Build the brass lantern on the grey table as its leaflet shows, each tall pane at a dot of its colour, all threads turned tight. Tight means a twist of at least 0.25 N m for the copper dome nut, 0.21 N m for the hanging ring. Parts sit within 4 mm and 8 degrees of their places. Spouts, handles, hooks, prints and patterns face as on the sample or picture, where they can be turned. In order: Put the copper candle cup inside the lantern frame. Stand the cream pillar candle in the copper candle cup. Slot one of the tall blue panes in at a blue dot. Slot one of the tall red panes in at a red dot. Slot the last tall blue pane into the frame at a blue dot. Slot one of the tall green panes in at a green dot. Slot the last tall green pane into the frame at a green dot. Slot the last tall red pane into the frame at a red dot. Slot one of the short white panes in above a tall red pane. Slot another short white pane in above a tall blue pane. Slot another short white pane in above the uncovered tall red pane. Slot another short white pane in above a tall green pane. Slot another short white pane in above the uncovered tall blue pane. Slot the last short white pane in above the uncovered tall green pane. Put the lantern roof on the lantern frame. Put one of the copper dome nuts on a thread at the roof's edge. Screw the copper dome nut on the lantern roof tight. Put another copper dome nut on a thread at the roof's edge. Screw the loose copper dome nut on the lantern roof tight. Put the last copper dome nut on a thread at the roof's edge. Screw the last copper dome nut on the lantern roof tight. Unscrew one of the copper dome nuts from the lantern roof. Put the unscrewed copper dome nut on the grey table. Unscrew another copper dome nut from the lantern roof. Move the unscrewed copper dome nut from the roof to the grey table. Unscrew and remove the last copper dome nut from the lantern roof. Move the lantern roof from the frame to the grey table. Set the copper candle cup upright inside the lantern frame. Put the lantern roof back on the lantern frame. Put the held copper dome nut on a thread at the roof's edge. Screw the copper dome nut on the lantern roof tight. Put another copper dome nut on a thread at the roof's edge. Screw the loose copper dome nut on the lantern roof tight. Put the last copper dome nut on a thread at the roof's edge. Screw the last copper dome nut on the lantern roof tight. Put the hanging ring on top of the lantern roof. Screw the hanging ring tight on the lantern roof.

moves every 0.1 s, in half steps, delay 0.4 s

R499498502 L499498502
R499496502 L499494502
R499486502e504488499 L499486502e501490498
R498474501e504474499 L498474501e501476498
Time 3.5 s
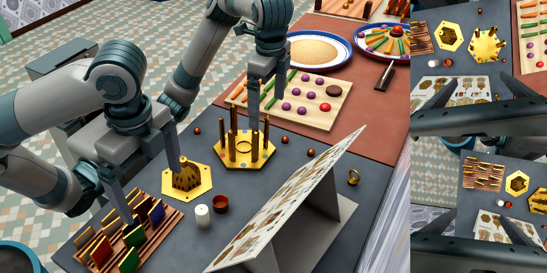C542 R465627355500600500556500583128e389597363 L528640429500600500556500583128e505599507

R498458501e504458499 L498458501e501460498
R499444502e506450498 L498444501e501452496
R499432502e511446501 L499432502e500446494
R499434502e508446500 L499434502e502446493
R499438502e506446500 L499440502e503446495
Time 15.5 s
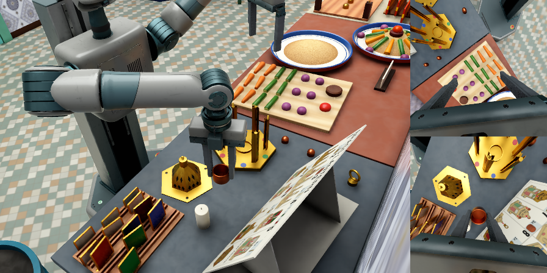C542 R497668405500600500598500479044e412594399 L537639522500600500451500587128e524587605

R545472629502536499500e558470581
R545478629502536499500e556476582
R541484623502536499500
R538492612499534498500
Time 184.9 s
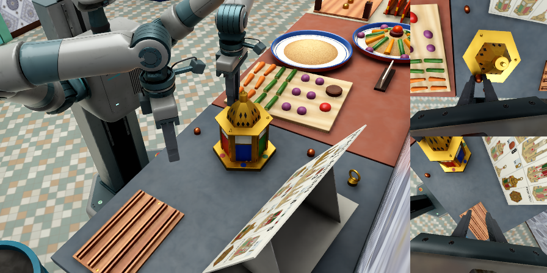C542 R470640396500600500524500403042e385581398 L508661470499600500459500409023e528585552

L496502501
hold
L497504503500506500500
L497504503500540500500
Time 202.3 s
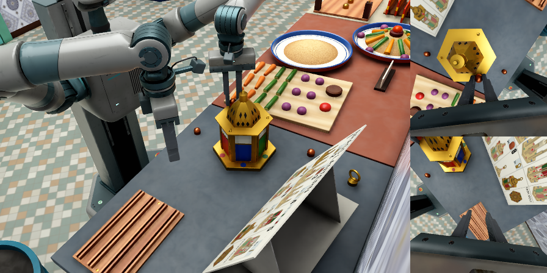C542 R470640396500600500524500403042e385581398 L508662470500600500400500506022e535598550

hold
L498498501500456500510e493486504
L498498501500414500506
L499498502500378500500
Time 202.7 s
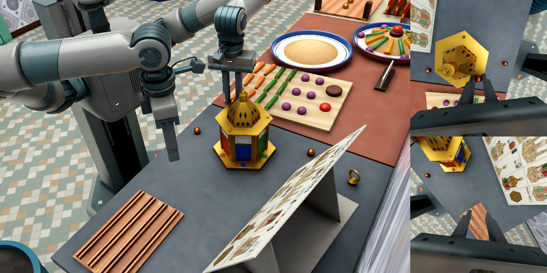C542 R469640396500600500524500403042e385581398 L508662470500600501404500529022e537600549

L499498502498368501500e480460510
L499498502498364501500
L501498502500364500500
L499498502500364500500
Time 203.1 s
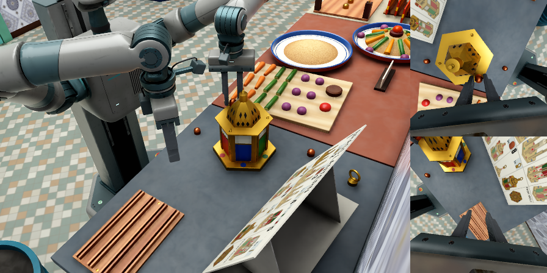C542 R470640396500600500524500403042e385581398 L508662469500600501400500502028e535598549

L500498500500378500500e471460502
L499498502500452500500
L499498502500540500488
L499498502500608500500
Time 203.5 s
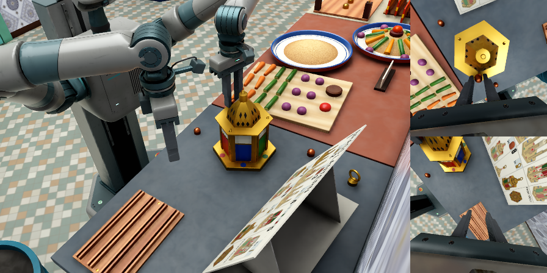C542 R469640396500600500524500403042e385581398 L508662470499600500427500432028e532592551

L500500500500638500500e530548489
L500500500498646501500
L500498500498648501500
L500498500498648501500
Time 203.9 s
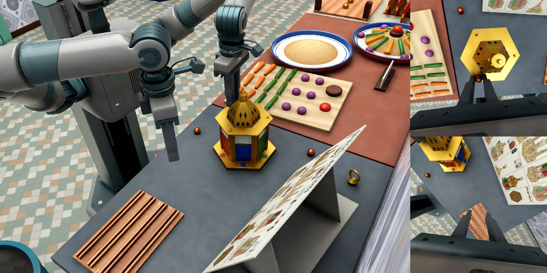C542 R469640396500600500524500403042e385581398 L508662470500600500435500424022e531590551

L498498501498632501500e521544488
L498498501500554500500
L498498501500464500510
L498498501500394500505e485470506
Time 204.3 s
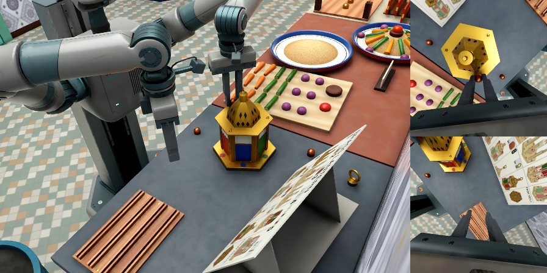C542 R470640396500600500524500403042e385581398 L508662470500600501401500486022e534595550

L498498501500364500500
L498498501498356501500
L499498502498354501500e473454508
L499498502500354500500
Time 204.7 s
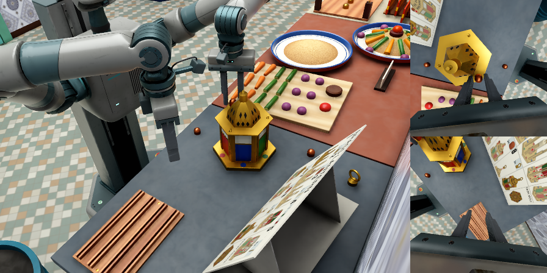C542 R470640396500600500524500403042e385581398 L508662470500600501400500510029e536599549

L501498502500370500500
L499498502500446500500
L501498502500536500488
L499500502500606500500e523538492
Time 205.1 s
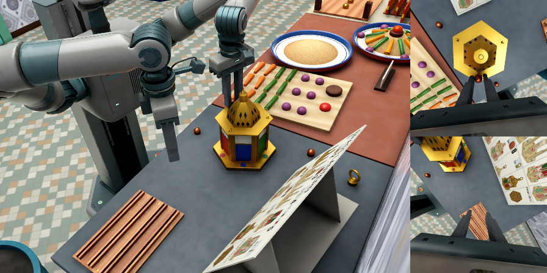C542 R470640396500600500524500403042e385581398 L508662470499600500432499427027e531590551

L501500502500636500500
L500500500498646501500
L500500500498648501500e528550488
L500500500498648501500
